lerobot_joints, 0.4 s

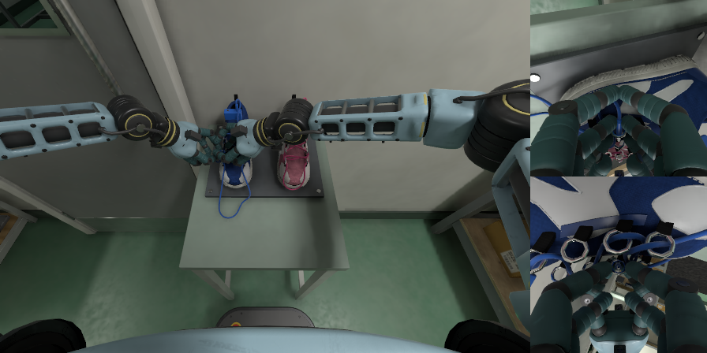R joints 94 23 -110 95 -86 19 59, 524 108 937, 24 74 -62, -93 0 -36, 12, tips 19 -14 131, 19 14 131, -19 14 131, -19 -14 131. L joints 103 55 -120 107 -82 35 39, 536 144 906, 32 -48 -82, 93 -2 37, 0, tips 19 6 130, 19 -6 130, -19 -8 131, -19 10 131. Torso joints 681. Base. Head 0 55. Camera 142 1 1371, 56 0 -83, 0 -100 0
{"right_j1.pos": 93.5, "right_j2.pos": 23.1, "right_j3.pos": -110.0, "right_j4.pos": 94.5, "right_j5.pos": -86.0, "right_j6.pos": 19.4, "right_j7.pos": 59.2, "right_grip.pos": 11, "right_thumb_x.pos": 18.7, "right_thumb_y.pos": -13.8, "right_thumb_z.pos": 131.5, "right_index_x.pos": 18.6, "right_index_y.pos": 14.4, "right_index_z.pos": 131.2, "right_middle_x.pos": -18.6, "right_middle_y.pos": 14.1, "right_middle_z.pos": 130.9, "right_ring_x.pos": -18.6, "right_ring_y.pos": -14.5, "right_ring_z.pos": 130.8, "left_j1.pos": 103.3, "left_j2.pos": 55.4, "left_j3.pos": -119.9, "left_j4.pos": 107.4, "left_j5.pos": -82.4, "left_j6.pos": 34.8, "left_j7.pos": 39.0, "left_grip.pos": 0, "left_thumb_x.pos": 18.8, "left_thumb_y.pos": 6.4, "left_thumb_z.pos": 130.1, "left_index_x.pos": 18.6, "left_index_y.pos": -5.6, "left_index_z.pos": 130.0, "left_middle_x.pos": -18.6, "left_middle_y.pos": -8.4, "left_middle_z.pos": 131.0, "left_ring_x.pos": -18.6, "left_ring_y.pos": 10.2, "left_ring_z.pos": 131.1, "t1.pos": 681.4, "forward.pos": 0.0, "left.pos": 0.0, "turn_left.pos": 0.0, "pan.pos": 0.1, "tilt.pos": 55.0}

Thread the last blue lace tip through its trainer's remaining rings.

{"right_j1.pos": 94.2, "right_j2.pos": 22.9, "right_j3.pos": -110.8, "right_j4.pos": 94.8, "right_j5.pos": -87.6, "right_j6.pos": 18.6, "right_j7.pos": 61.4, "right_grip.pos": 1, "right_thumb_x.pos": 18.7, "right_thumb_y.pos": -7.8, "right_thumb_z.pos": 131.5, "right_index_x.pos": 18.6, "right_index_y.pos": 9.4, "right_index_z.pos": 131.2, "right_middle_x.pos": -18.6, "right_middle_y.pos": 9.1, "right_middle_z.pos": 130.9, "right_ring_x.pos": -18.6, "right_ring_y.pos": -10.5, "right_ring_z.pos": 130.8, "left_j1.pos": 103.3, "left_j2.pos": 55.4, "left_j3.pos": -119.9, "left_j4.pos": 107.4, "left_j5.pos": -82.3, "left_j6.pos": 34.8, "left_j7.pos": 38.9, "left_grip.pos": 0, "left_thumb_x.pos": 18.8, "left_thumb_y.pos": 1.7, "left_thumb_z.pos": 128.1, "left_index_x.pos": 18.6, "left_index_y.pos": 2.2, "left_index_z.pos": 126.2, "left_middle_x.pos": -18.6, "left_middle_y.pos": 2.5, "left_middle_z.pos": 126.1, "left_ring_x.pos": -18.6, "left_ring_y.pos": -0.4, "left_ring_z.pos": 126.9, "t1.pos": 681.4, "forward.pos": 0.0, "left.pos": 0.1, "turn_left.pos": 0.0, "pan.pos": 0.1, "tilt.pos": 54.9}
